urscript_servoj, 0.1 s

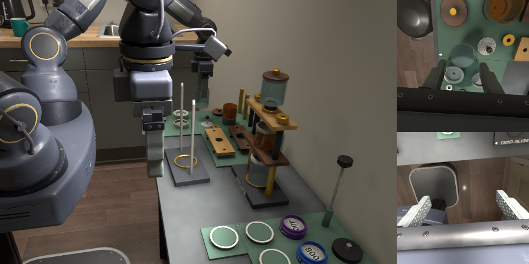R joints -46 -13 -48 118 -31 73 9, 303 -321 272, 0 0 -100, 0 -100 0, 110. L joints 12 43 2 81 -26 55 3, 542 314 109, 0 1 -100, -3 -100 -1, 55. Torso joints 530. Base. Camera 276 -710 503, 22 86 -47, 97 -22 4
servoj([-0.8052, -0.2314, -0.8358, 2.0600, -0.5474, 1.2785, 0.1545]) # right
rq_move(0) # right
servoj([0.2064, 0.7472, 0.0288, 1.4165, -0.4569, 0.9564, 0.0446]) # left
rq_move(127) # left
set_torso([0.530])
set_base([0.000, 0.000, 0.0000])

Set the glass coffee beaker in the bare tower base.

servoj([-0.8048, -0.2330, -0.8343, 2.0603, -0.5482, 1.2801, 0.1553]) # right
servoj([0.1345, 0.6921, 0.0543, 1.4121, -0.4533, 1.0465, 0.0367]) # left
rq_move(141) # left
set_base([0.000, 0.000, 0.0004])
